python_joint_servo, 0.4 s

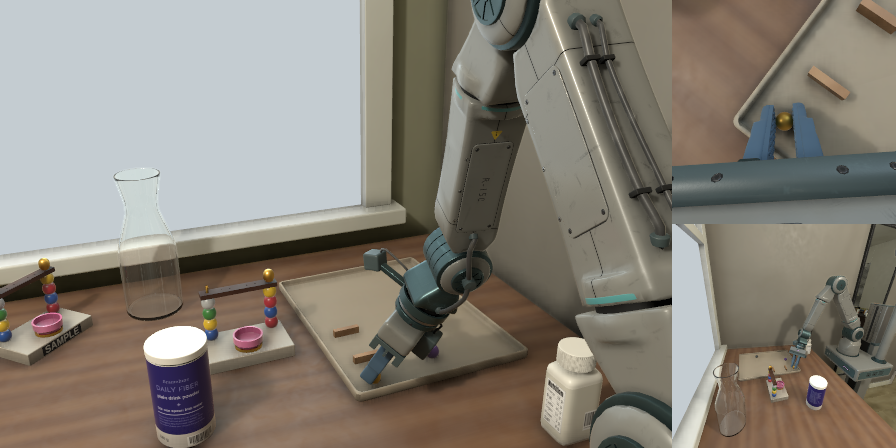R joints -1 30 -5 130 95 24 42, 519 52 24, 37 34 -86, 69 -73 0, 16. Torso joints 488. Base. Camera -185 346 541, 88 -30 -36, -33 -94 -2
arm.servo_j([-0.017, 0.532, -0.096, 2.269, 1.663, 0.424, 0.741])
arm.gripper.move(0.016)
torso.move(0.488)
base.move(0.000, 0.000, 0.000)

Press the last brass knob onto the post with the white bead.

arm.servo_j([-0.050, 0.439, -0.112, 2.250, 1.425, 0.419, 1.020])
arm.gripper.move(0.009)
